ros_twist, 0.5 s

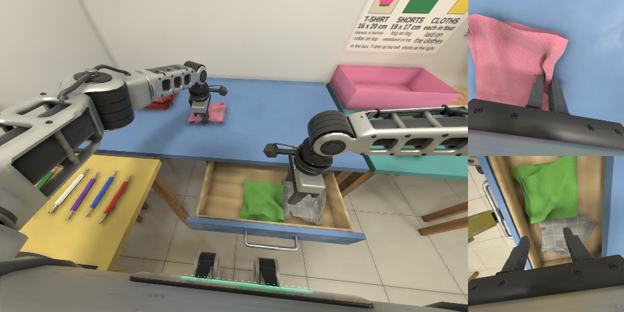R 321 -134 833, 0 2 -100, 100 -1 0, 58. L 642 171 794, 16 -1 -99, -99 0 -16, 10. Base. Head 5 52. Camera 115 6 1227, 61 5 -79, 9 -100 0

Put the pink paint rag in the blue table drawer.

right_twist: {linear: {x: 0.000, y: 0.000, z: 0.000}, angular: {x: 0.00, y: 0.00, z: 0.00}}
right_gripper: {position: 0.058}
left_twist: {linear: {x: -0.021, y: -0.012, z: 0.029}, angular: {x: -0.01, y: 0.19, z: 0.00}}
left_gripper: {position: 0.006}
cmd_vel: {linear: {x: 0.000, y: 0.000}, angular: {z: 0.000}}
head: {pan: 0.00, tilt: 0.00}
